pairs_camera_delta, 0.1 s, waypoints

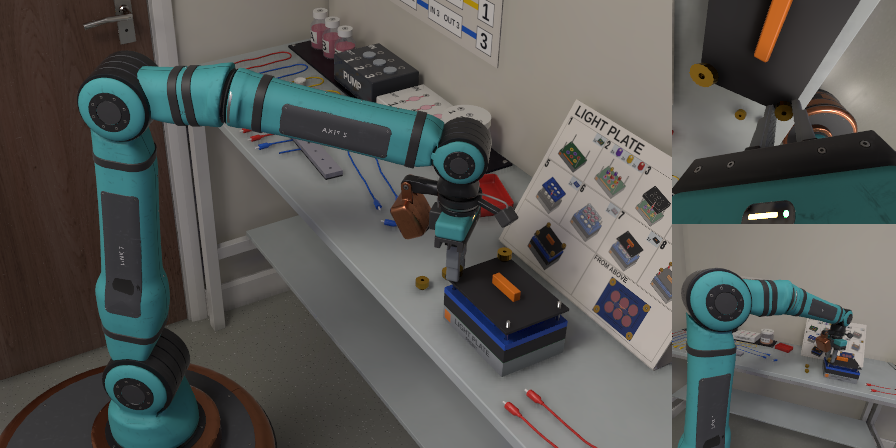R 199 73 1669, 2 83 56, -37 53 -77, 23. Base. Camera 1110, -2 -83 -56

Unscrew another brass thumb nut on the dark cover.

position x=+0 y=+1 z=+1 rotation rx=+0.1 ry=+2.9 rz=+2.0 grip=+10 | base forward=+0 left=-1 turn_left=+0.0
